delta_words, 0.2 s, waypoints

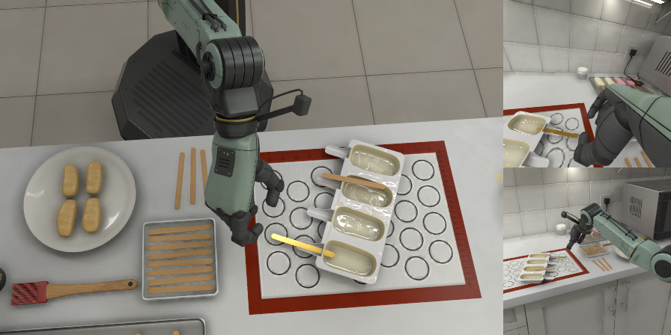R 21 785 232, 38 90 -22, -46 -2 -89, 20, tips 22 28 129, 23 80 131, 8 53 90, -14 48 80. Camera 865, 0 93 38, 100 0 0

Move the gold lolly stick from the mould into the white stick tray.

R left 6 down 22 near 8 ccw 2 tipright 1 close 6t500505500i500497500m500500500r500500500
